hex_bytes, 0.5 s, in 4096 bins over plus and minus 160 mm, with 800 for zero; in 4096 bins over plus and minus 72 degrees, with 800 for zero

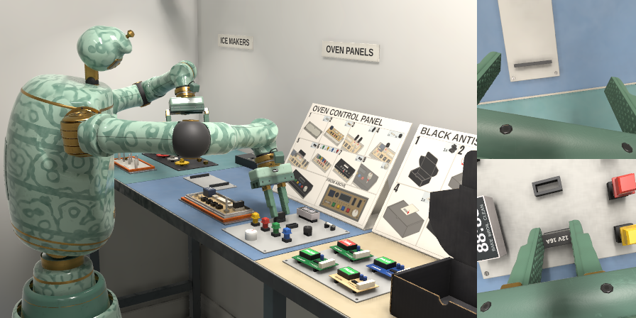R 108 523 1610, 22 91 -34, -85 1 -53, 28. L -163 404 2067, 10 91 -40, -97 0 -23, 110. Base. Camera 556, 0 23 97, 100 0 0

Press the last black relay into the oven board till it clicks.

87C847555800800800D6B80080080080080080000A800800800
